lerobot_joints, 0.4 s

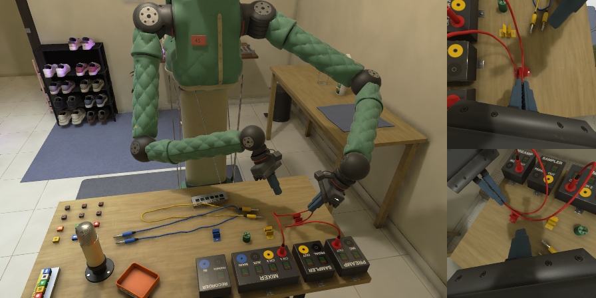R joints 33 10 -51 103 -156 80 17, 739 166 112, 44 38 -82, 66 -75 0, 0. L joints 57 50 -72 87 -83 71 -74, 798 275 72, -11 -47 -88, -97 23 0, 3. Torso joints 775. Base. Camera 1482 -157 817, -82 14 -56, 17 99 1
{"right_j1.pos": 33.1, "right_j2.pos": 10.2, "right_j3.pos": -51.2, "right_j4.pos": 103.2, "right_j5.pos": -156.4, "right_j6.pos": 79.8, "right_j7.pos": 16.8, "right_grip.pos": 0, "left_j1.pos": 57.0, "left_j2.pos": 49.6, "left_j3.pos": -72.1, "left_j4.pos": 87.5, "left_j5.pos": -83.2, "left_j6.pos": 70.8, "left_j7.pos": -74.1, "left_grip.pos": 3, "t1.pos": 775.3, "forward.pos": 0.0, "left.pos": 0.0, "turn_left.pos": 0.0}

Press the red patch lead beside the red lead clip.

{"right_j1.pos": 33.1, "right_j2.pos": 10.2, "right_j3.pos": -51.2, "right_j4.pos": 103.1, "right_j5.pos": -156.4, "right_j6.pos": 79.8, "right_j7.pos": 16.8, "right_grip.pos": 0, "left_j1.pos": 56.6, "left_j2.pos": 50.0, "left_j3.pos": -72.7, "left_j4.pos": 88.9, "left_j5.pos": -83.8, "left_j6.pos": 71.2, "left_j7.pos": -74.7, "left_grip.pos": 0, "t1.pos": 775.3, "forward.pos": 0.0, "left.pos": 0.0, "turn_left.pos": 0.0}
